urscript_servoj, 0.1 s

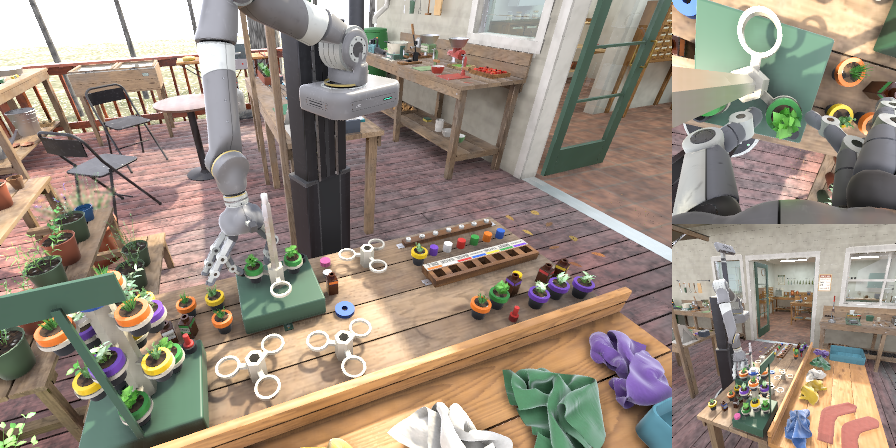R joints 87 60 13 108 -1 11 12, 236 -476 906, 21 -3 -98, -14 -99 0, 58, tips 0 -42 176, 30 119 162, 0 39 178, -30 119 161. Torso joints 995. Base. Camera 965 -741 1520, -66 51 -55, 62 78 -2
servoj([1.5204, 1.0394, 0.2253, 1.8809, -0.0130, 0.1953, 0.2113])
rq_move(157)
set_thumb([0.000, -0.042, 0.176])
set_index([0.030, 0.119, 0.162])
set_middle([0.000, 0.039, 0.178])
set_ring([-0.030, 0.119, 0.161])
set_torso([0.995])
set_base([0.000, 0.000, 0.0000])

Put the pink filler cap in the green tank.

servoj([1.5268, 0.9620, 0.2316, 1.9218, -0.0122, 0.2353, 0.2072])
rq_move(170)
set_thumb([0.000, -0.038, 0.176])
set_index([0.030, 0.125, 0.157])
set_middle([0.000, 0.034, 0.178])
set_ring([-0.030, 0.125, 0.157])
set_base([0.000, 0.000, -0.0004])
